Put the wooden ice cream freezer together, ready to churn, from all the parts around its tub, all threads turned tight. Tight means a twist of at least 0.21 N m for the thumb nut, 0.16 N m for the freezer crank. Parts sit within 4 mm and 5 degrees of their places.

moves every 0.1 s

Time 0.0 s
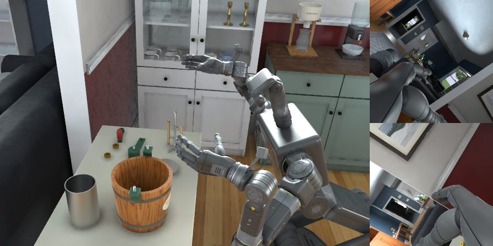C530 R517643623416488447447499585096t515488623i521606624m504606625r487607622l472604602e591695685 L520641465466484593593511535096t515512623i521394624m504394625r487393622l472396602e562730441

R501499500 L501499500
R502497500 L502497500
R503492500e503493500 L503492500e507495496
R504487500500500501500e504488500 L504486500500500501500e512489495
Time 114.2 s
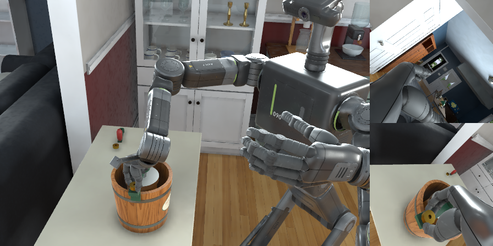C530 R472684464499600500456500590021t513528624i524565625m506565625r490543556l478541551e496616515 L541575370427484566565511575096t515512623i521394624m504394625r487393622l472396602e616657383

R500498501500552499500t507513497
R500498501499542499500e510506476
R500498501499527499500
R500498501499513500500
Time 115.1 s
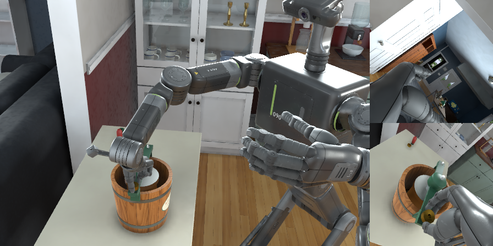C530 R472684463499600500516500599021t515529624i524566626m506565625r490543556l478541551e501619506 L541575370427484566565511575096t515512623i521394624m504394625r487393622l472396602e616657383

R500499502500500500500
hold
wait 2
Rt504509497i499494498m500497499
R500499502499498498500t502504500i500498500m500499500
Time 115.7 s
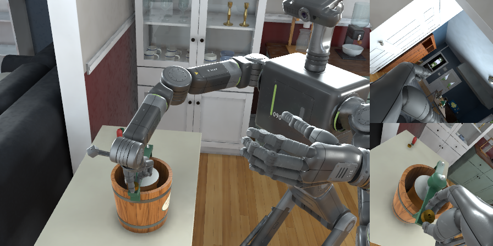C530 R472684463498600500516500599021t515529624i524566626m506565625r490543556l478541551e501619506 L541575370427484566565511575096t515512623i521394624m504394625r487393622l472396602e616657383

R500499502499489498500t500499500i500501500m500501500
R500499501500477499500t500499500i500501500
R501499501500462499500t500498500i500502500m500502500
R502499501500451499500t500498500i500502500m500502500e492479519
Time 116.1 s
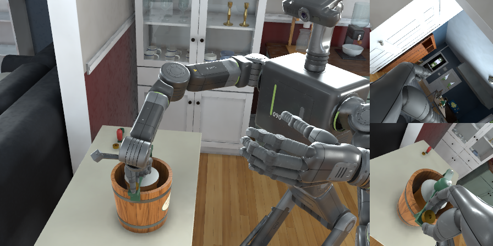C530 R472684463499600500486500599026t515527624i524568626m506568626r490543556l478541551e499616510 L541575370427484566565511575096t515512623i521394624m504394625r487393622l472396602e616657383

R502498502500447500500t500495500i500505500m500504500r500500501l500500501
R502498502500445500500t500495500m500505500r500500503l500500503
R502500502501445500500r500499503l500499503
R501499502501446500500r500498506l501498505e493482535
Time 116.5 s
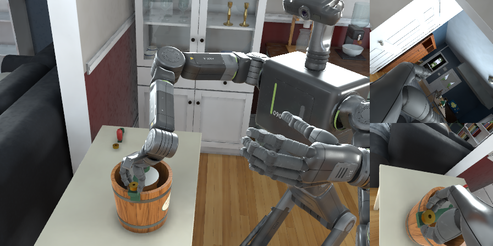C530 R472684463499600500421499561035t515522624i524573626m506572625r490542559l478541554e494607522 L541575370427484566565511575096t515512623i521394624m504394625r487393622l472396602e616656383

R501499502500447500500t500499500r500498505l500499503
R501499502500446500500r500500504l500500503
R501498502500446500500r500500502l500500502e495494547
R501499502500446500500r500500502
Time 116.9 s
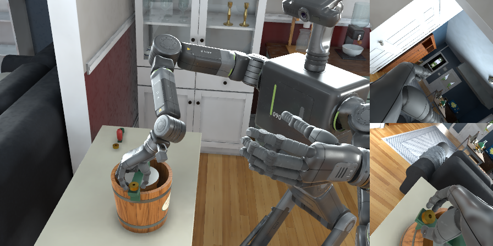C530 R472684464499600500401499490036t515521624i524573626m506573625r490541564l478540558e491603539 L541575370427484566565511575096t515512623i521394624m504394625r487393622l472396602e616657383

R500499502500446499500e500498544
R500500502500447500500r500500501l500500501
R499499501499455500500e503496528
R499499501499464500500e504488512
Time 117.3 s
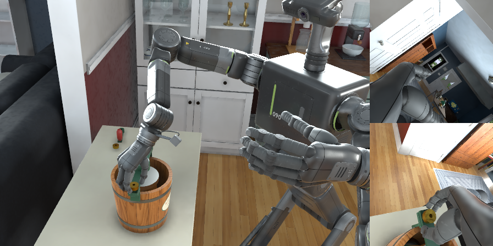C530 R473684464499600501428500431036t515521624i524573626m506573625r490541565l478540559e491602554 L541575370427484566565511575096t515512623i521394624m504394625r487393622l472396602e616657383

R499498501500469499500l501499501
R500498501500471500500e501498504
R499499500500472500500e498515511
R499499501500473500500e495533515
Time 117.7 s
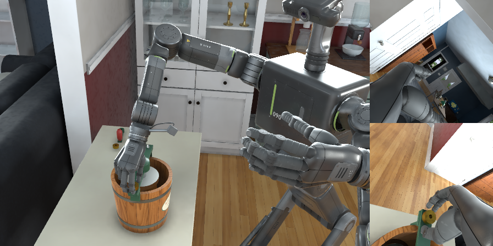C530 R472684464500600501468500405036t515521624i524573626m506573625r490541566l479539560e492601556 L541575370427484566565511575096t515512623i521394624m504394625r487393622l472396602e616657383

R499500502500473500500e495540514
R500499502500471500500e497542510
R501500501500465500500e497546500
R500498501499460501500e497544489
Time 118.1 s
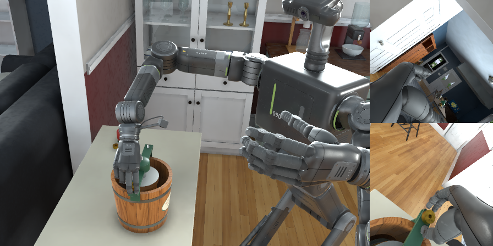C530 R472684464500600501509501400036t515521624i524573626m506573625r490541566l479539560e490618559 L541574371427484566565511575096t515512623i521394624m504394625r487393622l472396602e616656383

R500500501500454500500
R500498500500449500500
R501499499500453500500
R501499500499462500500
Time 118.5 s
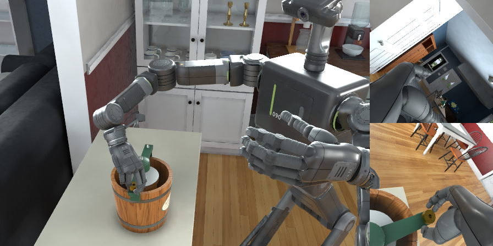C530 R472684464500600500568500427036t515521624i524573626m506573625r490541566l479539560e489628546 L541575370427484566565511575096t515512623i521394624m504394625r487393622l472396602e616657383

R501499501500476500500
R501498502500489501500
hold
hold
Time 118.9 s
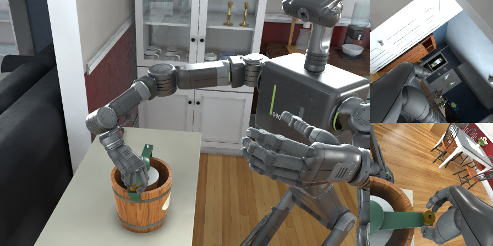C530 R472684464500600500582500443036t515521624i524573626m506573625r490541566l479539560e490629540 L541575370427484566565511575096t515512623i521394624m504394625r487393622l472396602e616657383

hold
Rt500504500i500494500m500496500
R500500500501501499500t500505500i500493500m500490500
Rt500505500i500493500m500495500
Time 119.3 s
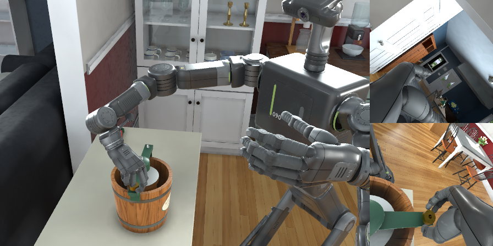C530 R472684464500600500582500443029t515524624i524568626m506568626r490541566l479539560e490629539 L541575370427484566565511575096t515512623i521394624m504394625r487393622l472396602e616657383

R501499501500501500500t500505500i500494500m500494500
R501499502t500504500m500500499
R500499502500502500500t500501499i499497499m500498499
R500500502500511500500t501506498i499496498m500496498r500500499l500500499e499497511
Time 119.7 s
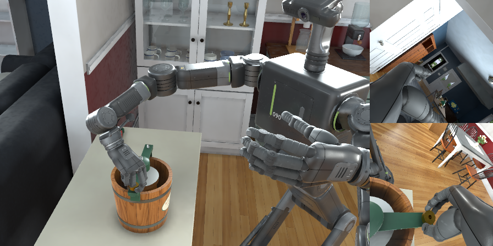C530 R472684464500600500581500441024t515527625i524564626m506567625r490541566l479539560e490629540 L541575370427484566565511575096t515512623i521394624m504394625r487393622l472396602e616657383

R500499502500523500500t501510497i499494498m500494498r500500497l500500497
R500499503500538501500l501500497
R500499503500548501500t502510498i499494498m499494498r500500497e502491545
R500498502499548500500r500500497l501501497e503483539
